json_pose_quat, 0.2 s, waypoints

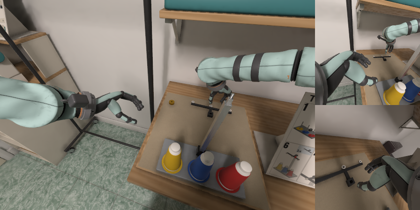R 612 -265 890, 5 1 -100, 10 -100 -1, 40, tips 13 13 104, 18 66 106, 4 65 105. L 443 61 1003, -15 -75 -64, -98 19 0, 40, tips 12 -13 105, 20 -66 105, 6 -66 106. Base. Head 0 31. Camera 209 1 1273, 70 0 -71, 0 -100 0
{"right": {"position": [0.612, -0.265, 0.890], "rotation": [0.004, -0.998, -0.048, -0.027], "gripper": 0.040, "thumb": [0.013, 0.013, 0.104], "index": [0.018, 0.066, 0.106], "middle": [0.004, 0.065, 0.105]}, "left": {"position": [0.443, 0.061, 1.003], "rotation": [0.328, 0.577, -0.699, 0.268], "gripper": 0.040, "thumb": [0.012, -0.013, 0.105], "index": [0.020, -0.066, 0.105], "middle": [0.006, -0.066, 0.106]}, "base": [0.000, 0.000, 0.000], "head": [-0.001, 0.546]}

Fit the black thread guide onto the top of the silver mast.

{"right": {"position": [0.618, -0.266, 0.859], "rotation": [0.004, -0.998, 0.057, 0.039], "gripper": 0.039, "index": [0.018, 0.065, 0.106], "middle": [0.004, 0.066, 0.106]}, "left": {"position": [0.443, 0.061, 1.002], "index": [0.020, -0.065, 0.106]}}
